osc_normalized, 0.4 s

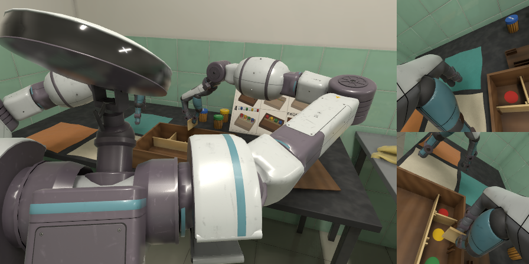R 751 -186 923, 1 -1 -100, 61 79 0, 0, tips 22 47 153, 31 65 155, 7 67 154. L 758 39 947, 0 0 -100, -100 0 0, 119, tips 22 14 152, 30 -130 154, 6 -130 154. Base. Camera -237 -115 1334, 90 -9 -43, -9 -100 3

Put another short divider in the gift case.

[-0.103, 0.071, -0.073, -0.001, -0.002, 0.321, 1.00, 0.000, 0.000, 0.000, 0.000, 0.000, 0.000, 0.000, 0.000, 0.000, 0.000, 0.000, 0.000, 0.000, 0.000, 0.000, -1.00, 0.000, 0.000, 0.000, 0.000, 0.000, 0.000, 0.000, 0.000, 0.000, 0.000, 0.000, 0.000]
